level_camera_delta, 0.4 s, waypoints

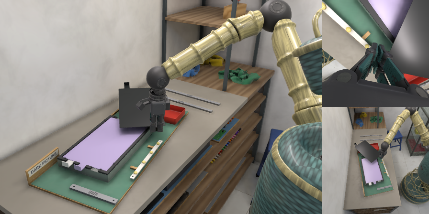R -10 650 1079, -2 99 12, -13 -12 98, 2. Camera 741, 1 46 89, 100 -1 0

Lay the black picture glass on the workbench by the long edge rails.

R603500611501473499498
